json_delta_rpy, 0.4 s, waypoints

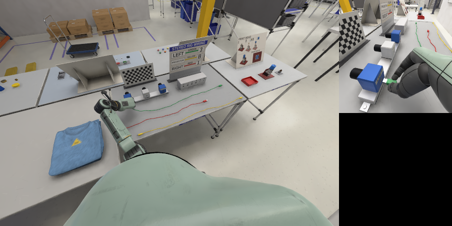R 755 68 69, 56 1 -83, -1 -100 -1, 2, tips 21 41 149, 21 70 150, 8 54 75, -14 52 67. Base. Head -20 54. Camera 99 -25 748, 55 -20 -81, -35 -94 0

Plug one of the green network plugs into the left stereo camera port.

{"arm": {"position": {"x": 9.6, "y": 0.6, "z": -0.4}, "rotation": {"roll": 0.0, "pitch": -0.1, "yaw": 0.0}, "grip": 0.00, "thumb": {"thumb_x": 1.5, "thumb_y": 9.9, "thumb_z": -2.6}, "index": {"index_x": 1.4, "index_y": -10.4, "index_z": -3.2}, "middle": {"middle_x": 0.0, "middle_y": 0.0, "middle_z": -0.1}, "ring": {"ring_x": 0.0, "ring_y": 0.5, "ring_z": -0.1}}}
